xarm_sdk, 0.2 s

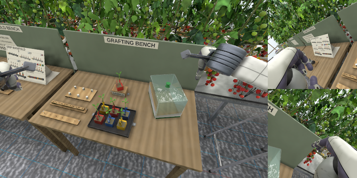R 548 -376 452, 35 -19 -92, 81 -43 40, 96, tips 15 -12 123, 24 104 125, 6 107 125, -10 40 66, -21 39 60. L 549 375 454, 35 19 -92, -81 -43 -40, 5, tips 18 -32 107, 18 -62 108, 6 -43 74, -10 -40 66, -21 -39 59. Base. Head -9 45. Camera 130 -13 774, 70 -11 -71, -15 -99 0
right.set_servo_cartesian([548.2, -375.6, 452.3, 156.4, 0.1, 61.9])
right.set_gripper_position(850)
right.move_thumb(14.9, -11.8, 123.0)
right.move_index(24.0, 104.5, 124.7)
right.move_middle(6.1, 106.5, 125.1)
right.move_ring(-10.1, 39.9, 65.8)
right.move_little(-21.5, 38.9, 59.6)
left.set_servo_cartesian([548.6, 374.5, 453.9, -156.5, -0.1, -61.8])
left.set_gripper_position(47)
left.move_thumb(17.8, -32.3, 106.5)
left.move_index(18.1, -62.0, 108.1)
left.move_middle(5.8, -43.2, 73.7)
left.move_ring(-9.8, -40.2, 66.0)
left.move_little(-21.1, -39.4, 59.3)
base.move(0.0, 0.0, 0.0)
head.move(-8.9, 44.9)

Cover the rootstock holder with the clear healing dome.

right.set_servo_cartesian([564.3, -371.8, 452.0, 159.3, -0.5, 60.4])
right.set_gripper_position(669)
right.move_thumb(14.9, 4.2, 124.0)
right.move_index(24.0, 92.5, 124.8)
right.move_middle(6.1, 94.5, 125.1)
right.move_ring(-10.1, 39.8, 65.8)
right.move_little(-21.5, 39.1, 59.2)
left.set_gripper_position(50)
left.move_thumb(17.8, -32.4, 106.5)
left.move_index(18.7, -62.2, 108.1)
left.move_middle(6.2, -43.3, 73.4)
left.move_ring(-10.0, -40.7, 65.5)
left.move_little(-21.6, -39.3, 59.3)
base.move(0.0, 0.1, 0.0)
